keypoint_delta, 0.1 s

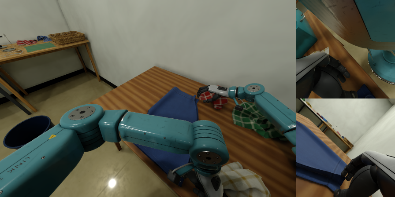R 329 434 467, -35 89 28, -69 -45 56, 32, tips 15 23 124, 21 70 125, 4 71 125. L 139 433 61, -23 95 21, -71 -31 63, 33, tips 15 -23 124, 21 -71 125, 4 -70 125. Base. Head -9 43. Camera 479, 0 68 73, 100 0 0

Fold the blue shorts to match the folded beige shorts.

R492485503509500494514509492t500500500i500500500m500500500 L492489513514509486509500491t500500500i501500500m500500500
